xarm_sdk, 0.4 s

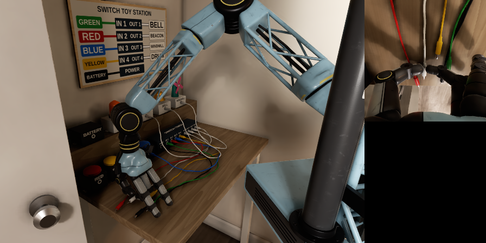R 316 541 16, -3 -3 -100, -69 -72 5, 4, tips 0 -16 158, 30 115 165, 0 11 161, -30 114 166. Base. Camera -346 504 528, 92 -17 -35, -18 -98 0
arm.set_servo_cartesian([316.0, 541.2, 16.0, 177.2, 0.0, -43.7])
arm.set_gripper_position(21)
arm.move_thumb(0.0, -16.0, 158.3)
arm.move_index(30.3, 114.7, 165.3)
arm.move_middle(0.0, 11.0, 160.7)
arm.move_ring(-30.3, 113.8, 166.1)
base.move(0.0, 0.0, 0.0)

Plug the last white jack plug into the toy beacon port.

arm.set_servo_cartesian([330.4, 539.6, 77.4, 174.4, 0.1, -57.4])
arm.set_gripper_position(0)
arm.move_thumb(0.0, -6.5, 152.8)
arm.move_index(30.3, 112.3, 166.4)
arm.move_middle(0.0, -3.9, 151.7)
arm.move_ring(-30.3, 117.5, 163.3)
